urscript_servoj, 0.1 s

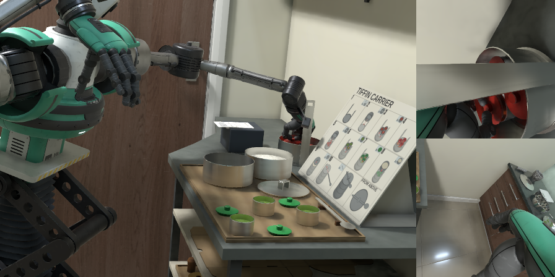R joints 120 100 -58 137 -81 102 -133, 327 -335 311, -1 0 -100, 98 -18 -1, 96, tips 15 -12 123, 21 106 124, 4 106 125, -13 107 122, -28 104 102. L joints 93 68 -89 72 44 -85 40, 518 621 57, -48 36 -80, -71 -69 11, 2, tips 17 -33 107, 19 -57 108, 6 -44 66, -10 -42 58, -21 -41 53. Torso joints 186. Base. Camera 838 -1458 535, -26 94 -23, 95 29 8
servoj([2.1030, 1.7404, -1.0087, 2.3918, -1.4189, 1.7851, -2.3262]) # right
rq_move(0) # right
set_thumb([0.015, -0.012, 0.123]) # right
set_index([0.021, 0.106, 0.124]) # right
set_middle([0.004, 0.106, 0.125]) # right
set_ring([-0.013, 0.107, 0.122]) # right
set_little([-0.028, 0.104, 0.102]) # right
servoj([1.6214, 1.1865, -1.5598, 1.2584, 0.7618, -1.4766, 0.6933]) # left
rq_move(250) # left
set_thumb([0.017, -0.033, 0.107]) # left
set_index([0.019, -0.057, 0.108]) # left
set_middle([0.006, -0.044, 0.066]) # left
set_ring([-0.010, -0.042, 0.058]) # left
set_little([-0.021, -0.041, 0.053]) # left
set_torso([0.186])
set_base([0.000, 0.000, 0.0000])

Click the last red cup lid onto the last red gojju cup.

servoj([2.1072, 1.7332, -1.0025, 2.3866, -1.4157, 1.7935, -2.3244]) # right
servoj([1.6716, 1.1847, -1.6419, 1.2467, 0.8032, -1.4460, 0.6978]) # left
rq_move(255) # left
set_thumb([0.018, -0.036, 0.106]) # left
set_index([0.020, -0.053, 0.105]) # left
set_little([-0.021, -0.041, 0.052]) # left
set_torso([0.184])
set_base([0.000, 0.000, 0.0001])
